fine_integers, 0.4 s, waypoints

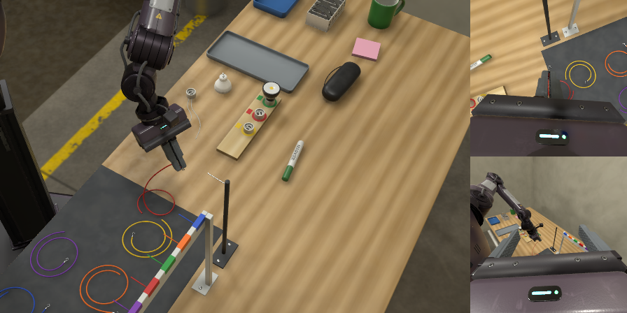R 359 -47 643, 10 98 -19, 98 -7 17, 110. L 354 395 199, 45 21 -87, 21 -97 -12, 3. Camera 1079 178 1241, -54 26 -80, 39 92 4
35875,-4727,64319,-13378,-14363,-12908,11000,35442,39463,19861,-28711,-2534,-7141,274

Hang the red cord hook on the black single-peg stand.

35942,-4727,64735,-13364,-14361,-12927,11000,35503,39431,20295,-28711,-2535,-7160,43
